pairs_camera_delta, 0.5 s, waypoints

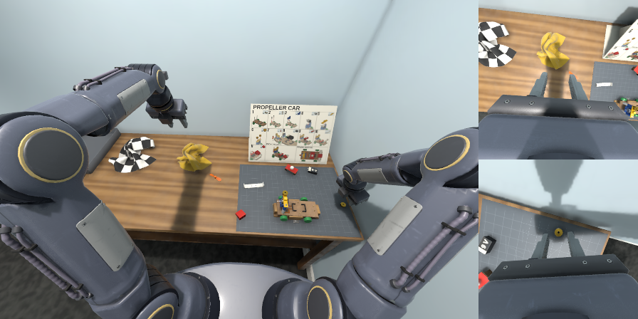R 452 161 733, 32 55 77, 30 71 -64, 38. L -225 -130 648, 2 30 95, 100 3 -3, 43. Base. Camera 728, 0 -67 -75

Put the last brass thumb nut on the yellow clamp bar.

R: position x=+8 y=+34 z=+42 rotation rx=+0.2 ry=-5.4 rz=-6.0 | L: position x=+0 y=+0 z=+0 rotation rx=+0.0 ry=+0.0 rz=+0.0
